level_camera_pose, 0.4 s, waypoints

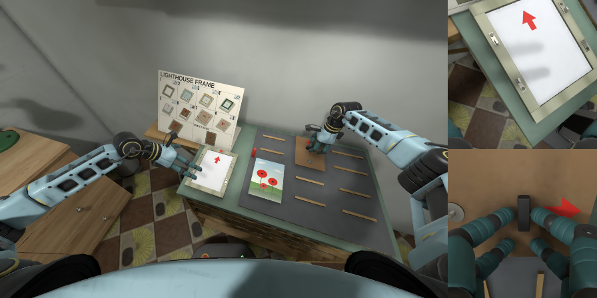R 432 567 425, 0 100 0, 31 0 95, 15, tips 19 -15 131, 19 16 131, -19 16 131, -19 -16 131. L -144 508 318, 58 77 24, 61 -22 -76, 112, tips 19 88 117, 19 -88 117, -19 -88 118, -19 87 118. Base. Camera 603, 0 80 60, 100 0 0
R608642356500600500531500595015t500500500i500500500m500500500r500500500 L464627330558577524561478424112t500500500i500500500m500500500r500500500 B500500500

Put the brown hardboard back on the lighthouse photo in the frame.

R608642356499600499531501595004t500505500i500496500m500492500r500508500 L443617329587547515526483405112m500499499r500501500
